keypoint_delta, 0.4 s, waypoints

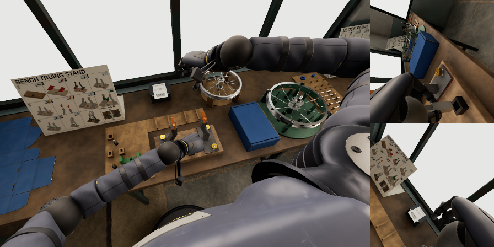R 10 396 440, -15 98 16, -65 -21 73, 35, tips 15 12 125, 15 81 125, 6 43 74, -10 40 66, -21 39 60. L 28 659 312, -12 86 49, -97 0 -24, 3, tips 16 -34 124, 17 -58 126, 7 -45 62, -10 -43 56, -22 -42 51. Base. Head -27 57. Camera 774, 0 84 55, 100 0 0

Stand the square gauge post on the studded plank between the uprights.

R500500500496499503502501496t500500499i500500500m500500499r500500500l500500500 L500511499504498502495498500t504472488i504528486m500500500r500500500l501500500 B500500500 E501500
